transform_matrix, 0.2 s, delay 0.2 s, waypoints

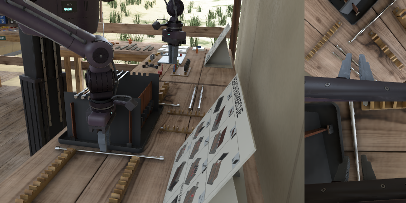R 447 -192 37, -6 9 -99, 44 -89 -11, 22. L 384 279 202, 0 0 -100, -90 43 0, 14. Base. Camera 1006 -745 457, -54 77 -34, 81 58 2
right matrix: 0.895 0.441 -0.056 0.447 0.445 -0.891 0.092 -0.192 -0.010 -0.107 -0.994 0.037; gripper: 0.022
left matrix: -0.433 -0.901 0.001 0.384 -0.901 0.433 -0.002 0.279 0.001 -0.001 -1.000 0.202; gripper: 0.014
base: 0.000 0.000 0.000

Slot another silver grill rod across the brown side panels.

right matrix: 0.892 0.449 -0.050 0.447 0.451 -0.888 0.092 -0.192 -0.003 -0.105 -0.994 0.015; gripper: 0.000
left matrix: -0.440 -0.898 -0.002 0.383 -0.898 0.440 -0.001 0.279 0.002 0.001 -1.000 0.202
